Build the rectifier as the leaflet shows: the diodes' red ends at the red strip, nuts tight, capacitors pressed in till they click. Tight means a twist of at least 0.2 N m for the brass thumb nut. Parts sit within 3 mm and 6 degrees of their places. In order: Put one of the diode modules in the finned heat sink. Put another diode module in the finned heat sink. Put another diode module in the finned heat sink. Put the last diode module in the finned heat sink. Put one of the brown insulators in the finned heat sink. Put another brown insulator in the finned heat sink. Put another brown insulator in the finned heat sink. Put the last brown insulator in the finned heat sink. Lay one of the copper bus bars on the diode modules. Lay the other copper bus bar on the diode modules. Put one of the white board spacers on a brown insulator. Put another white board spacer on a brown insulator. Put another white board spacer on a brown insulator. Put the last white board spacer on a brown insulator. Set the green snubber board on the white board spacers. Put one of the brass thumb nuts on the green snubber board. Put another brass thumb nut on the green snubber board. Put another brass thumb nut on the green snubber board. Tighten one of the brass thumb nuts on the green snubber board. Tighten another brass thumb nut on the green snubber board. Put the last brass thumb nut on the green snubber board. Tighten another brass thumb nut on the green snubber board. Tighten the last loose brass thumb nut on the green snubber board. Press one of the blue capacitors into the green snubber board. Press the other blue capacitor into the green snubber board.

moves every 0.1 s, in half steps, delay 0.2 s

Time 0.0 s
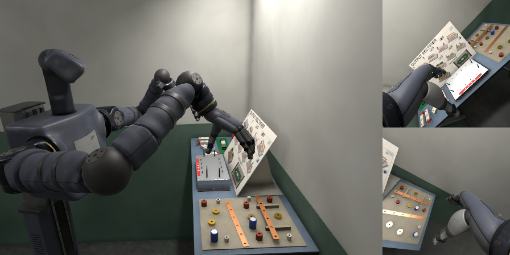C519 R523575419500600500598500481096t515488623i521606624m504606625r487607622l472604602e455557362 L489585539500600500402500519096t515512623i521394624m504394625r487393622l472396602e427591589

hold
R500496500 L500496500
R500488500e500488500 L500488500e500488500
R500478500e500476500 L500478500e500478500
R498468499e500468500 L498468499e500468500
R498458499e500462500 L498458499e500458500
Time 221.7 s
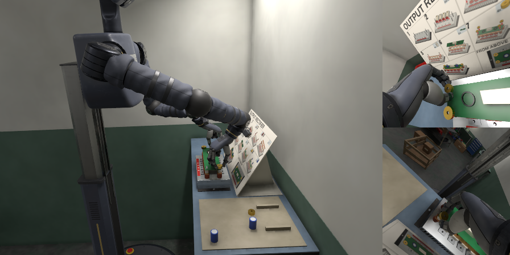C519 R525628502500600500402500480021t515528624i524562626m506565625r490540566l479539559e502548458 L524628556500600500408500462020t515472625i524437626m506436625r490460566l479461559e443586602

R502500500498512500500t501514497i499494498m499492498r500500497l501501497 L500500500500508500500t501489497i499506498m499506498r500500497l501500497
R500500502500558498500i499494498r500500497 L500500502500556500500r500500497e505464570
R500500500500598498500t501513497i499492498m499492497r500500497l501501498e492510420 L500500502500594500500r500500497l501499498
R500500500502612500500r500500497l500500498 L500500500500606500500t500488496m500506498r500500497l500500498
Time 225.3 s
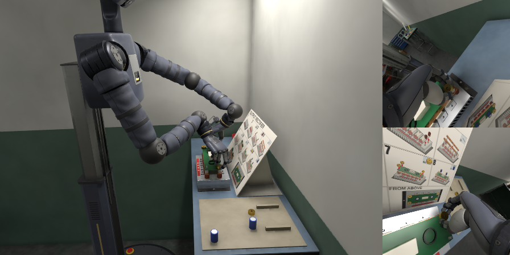C519 R525628502500600500571500429017t516530624i524561626m506562625r489542556l478542551e462587452 L525628556499600500593500463017t515469625i524438625m506436625r490457556l478458551e499550596

R498494500500446500500t500499500i500501500m500501500 L496494500500452498500t500501500i500499500m500499500e493500520
R498494498500408500500t500498500i500502500m500503500 L498492498500416498500t501502500i500497500m500497500
R498496498500392500500t499497499i500503499m500504499e513468382 L498494498500400500500t501503500i500496500m500496500
R496498500500388500500t499496500i500507500m500506500r500499501l500499501 L500498498500396500500t501505500i500494500m500495500r500501501l500501501
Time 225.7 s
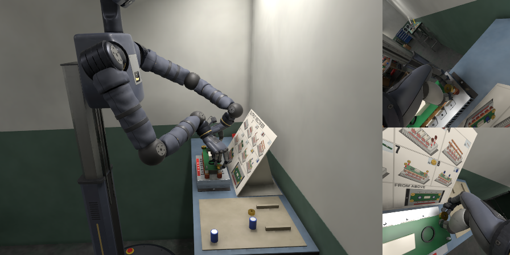C519 R525628502500600500587500452021t517527625i524563626m506563626r489542556l478542551e462585441 L525627556500600500599500489021t514471625i524437625m506435626r490457556l478458551e496550600

R498500502502388502500t499497500i499506500m500504500r501497503l500500503 L500500500500398500500t501505499i500496500m500498500r500501502e453508566
R498500502502388502500t499499500r500499506l500499504 L500500502498398500500t500502499r500502506l500501504
R498500502502392502500i500500499r500499505l501497504e549420424 L498500504498400500500r500501504l501501503
R496500502502396502500i500499500l501498504 L498500502498406498500t500499500r500503504l501501506
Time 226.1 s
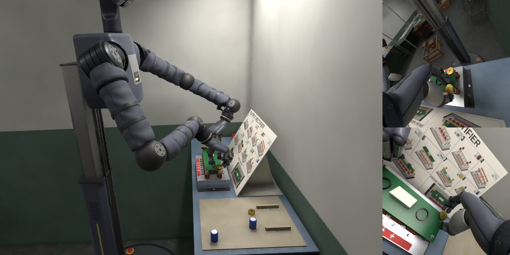C519 R525628501500600499598500522030t516524625i524569626m506569625r490541557l478541552e466577423 L525627556500600501584499555030t515476625i524431625m506430625r490458557l478459551e490552610

R498498498504408500500i500499500r500500502l501499503 L498500500498416498500r500502503
R500498496504422500500r500500502 L498500498498426500500r500501503l500501504e454490546
R502498498504428502500r500500502l500500502 L500500498500432498500l500500502
R502498498502430502500r500500502 L500500500500434498500r500499501l500500501
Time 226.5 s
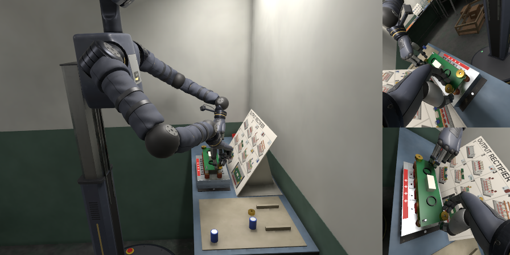C519 R525628502500600498555501583030t515524624i524569626m506569625r490540563l478539557e478561412 L524627556500600500527500596030t515476624i524431625m506431625r490461563l479460557e476552624

R502498500502428500500r500500502 L498500500500434500500r500499501
R502498502502426500500 L496500500500432500500r500499501e461504520
R502496502502426500500 L496500498498430498500r500499502e446530510
R500498502502422500500 L496500498498426498500r500500501e432556497
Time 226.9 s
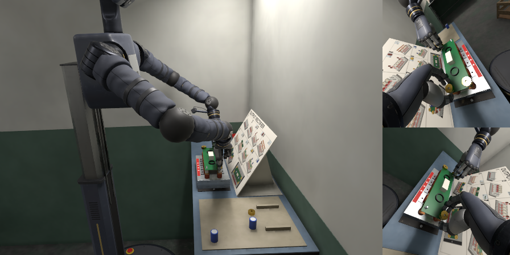C519 R525628501500600499504501600030t515524624i523569626m506569625r490540565l478539559e488552415 L525627556500600501476499597030t515476624i524431625m506431625r490460565l478461559e469550631

R500500500500418500500 L498500498500424500500e425578477
R502500500500410500500 L500500498502414500500
R502500500500400500500e540486596 L502502502502404500500
R502500502498394500500 L502502502500398498500
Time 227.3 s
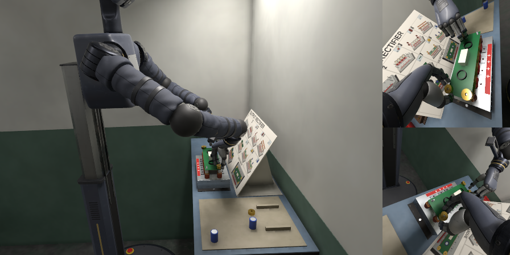C519 R525628502500600500447500585030t515524624i523569626m506569625r490540566l478539559e494552426 L524627555500600500428500570030t515476624i524431625m506431625r490460566l478461559e455561630

R502500500498396500500 L500502502502398500500
R500500500498410500500 L500502502502414500500
R500500498498432498500 L500500498502434500500
R500502496498462498500 L498502496502462502500
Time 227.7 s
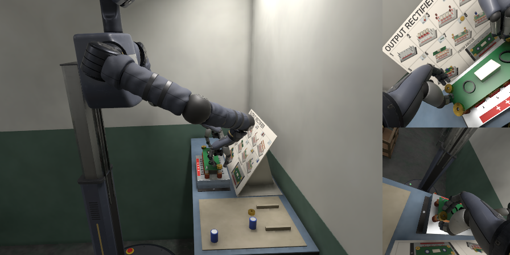C519 R525627502499600501401499515030t515524624i523569626m506569625r490540566l478539559e502549452 L524627556500600499400500494030t515476624i524431625m506431625r490460566l478461559e442582611

R502502498498486500500
hold
L498502500502500500500
hold
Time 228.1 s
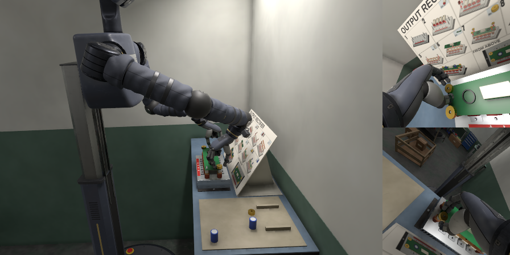C519 R525627502500600501401500490030t515524624i523569626m506569625r490540566l478539559e502548456 L524627555500600500404500471030t515476624i524431625m506431625r490460566l478461559e441585605

L498500500
Rt500503500i500496500m500496500 Lt500497500i500503500m500504500
R500502500500498500500t500505500i500494500m500495500 L502502500500496502500t500496500i500505500m500505500
R500504500500494500500i500494500m500495500e504494506 L502506500500492502500t500496500i500505500m500505500
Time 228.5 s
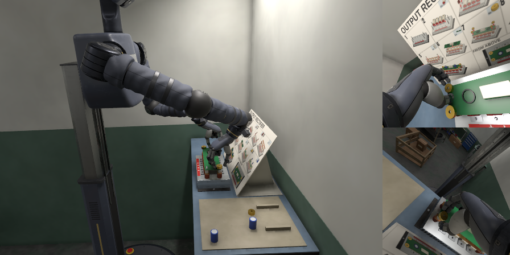C519 R525628502500600500401500490030t515524624i523569626m506569625r490540566l478539559e502548456 L524627556500600500404500471030t515476624i524431625m506431625r490460566l478461559e441585604

R498504500500490500500t500504500i500494500m500495500 L500504500500490500500t500496500i500505500m500505500
R500500500500490500500t500499500i500499500m500497500 L500500500500490500500t500496500i500505500m501500500
R500500500500490500500t500505499i500497499m500497499r500500499 L500500500500492500500t500499500i499501500m500502499
R500502500500490498500t500511497i499494498m500496498r500500497l501500498 L500502500500492500500t501493498i499503499m500505498r500500498l501500499
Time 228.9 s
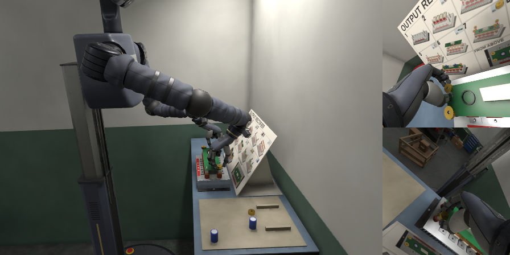C519 R525628502500600500401500485020t515529624i524564626m506564626r490540566l478539559e503548457 L524628556500600500406500466021t515472624i524436625m506436626r490460566l478461559e442586603

R500502500500492500500t501516495i499492497m500494497 L498502500500490500500t501490497i499505498m500507497r500500497l501500497
Rm500494497r500500497l501501497 L498500500500496500500r500500497
R500500498500538500500t501515495i499491497m500493497r500500497 L500500500500536500500t501490497i499506498m500507497r500500497l501500497
R500500498500586498500t500515496l501500498 L500500500500582500500m499507498r500500497
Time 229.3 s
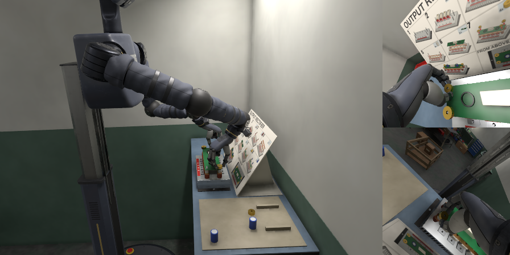C519 R525628502500600500402500478018t516530624i524563625m506563625r490540563l479539558e503548459 L524628556500600500409500460018t515470624i524437625m506436625r490460564l479461557e441587600

R498500500500608500500m500492497r500500497l500500498e484514405 L498498500500604500500t501488497m499507498r500500497l500500498
R500500500500612500500 L498498498500608500500t500486496i499507498r500500497l500500498
R500500500500606500500t503515496i498493498r500501497l500500498 L498498498498602500500t500485496i499508498m500509497l500500498
R500500500502600500500e464508404 L498498500498594500500r500499498l500499498
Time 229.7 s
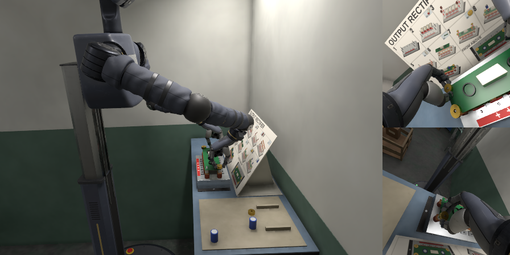C519 R525628502500600500405500531017t514530624i524561625m507563625r490540561l479540555e501550446 L524628556500600501400500509018t516470624i524437625m506437625r491460561l479461555e443578616

R500500500502592500500r500501498l500501498 L498498500498588502500i499507498e570414547
R500500500502584500500t502513496i499493498r500501498l500501498 L498498500496582502500r499499498l500499499e579416534
R500500500500580498500t502510497i499494498m499494498 L500498502496576502500e575426517
R500500498500576498500t502511497r500501499l500501499 L500498504498570500500
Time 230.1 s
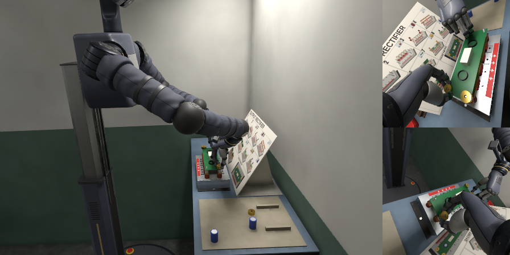C519 R525628502500600499453501588017t515530624i524562625m507563625r490541558l478540553e494552426 L524628556500600502432499573017t514470624i524438625m506437626r491460558l479460552e456560630

R500500498502572500500r500502499e474500461 L500498502500568500500t502487496i499505498m500508497r500498499l500499499e543486484
R498500500500572500500t501512497i498493498e459526470 L500498500500568500500t501486496i499507498m500509496
R498500500500572500500t502514496i498492498m500492497e451544478 L500498500500570502500t501488496i499506498m500508496
R498500498500572500500t502515496 L500498498500570502500t500490497i499505498m500507497r500499499
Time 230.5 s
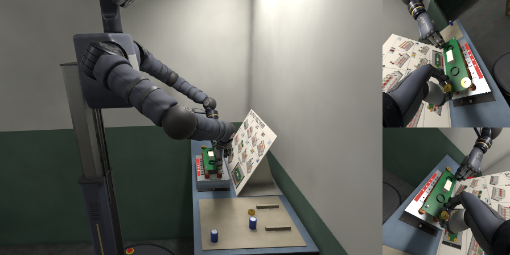C519 R525628502500600500509500600018t516530624i524562625m506563625r490542556l478541551e488551414 L524628556501600501481500598017t515470624i524438625m506437626r490459557l478459552e469550630

R498500498500574500500 L500498498500570500500i499505499
R498500498500582500500 L500498500500576500500m500506498
R500500500498596500500 L500498500500590500500t501488497m500507498
R500500500498610500500 L500498498500602500500e565494429
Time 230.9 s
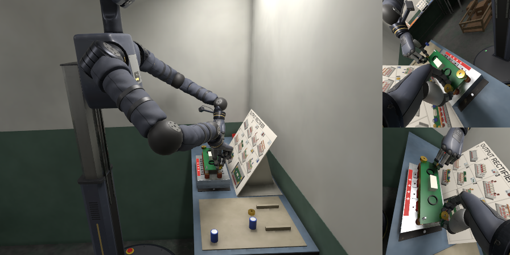C519 R525628502500600500566500575017t515531624i524562626m507564625r490543556l478542551e474565413 L524628556500600500540500592018t516470624i524438625m506437625r490457556l478458551e481553620

R500500498498616500500 L500498498500608500500t501487496i499506498m500507497
R500500498498616500500 L500498500502608500500t500485496m500507497
R500498498498616500500e481552617 L500498500502608500500t500484496i499507498m499508497
R498498500496608500500 L500498498502602500500
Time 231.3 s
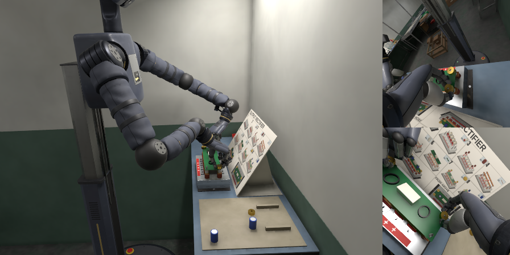C519 R525628502499600501600501503018t516530624i524562626m507563625r490543556l478542551e463582431 L525628556500600499593500537018t517471624i524438625m506438626r490457556l478458551e493552604

R498498500496586500500 L500500498502582500500t500484495e526484461
R498498500498560500500t501512497i499494498m499495498r499500500 L498500500502556500500
R496498500498528500500t501511497i499495498 L498498500500526500500t499487496i498506498m500507497
L498498498500506500500t499490497i499504498m501506497
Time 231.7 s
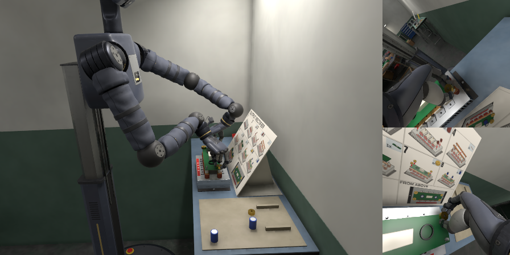C519 R525628502500600501580500439017t516530624i524562626m507563625r490543556l478542551e461587448 L525628556499600499597500474017t516470624i524438626m506437626r490457556l478458551e499550597

Rt501512497i499494498m500494498
R498498498500500502500t501513496i499493498
Rt502515495i499492498m500493497
Rt502516495m500492497
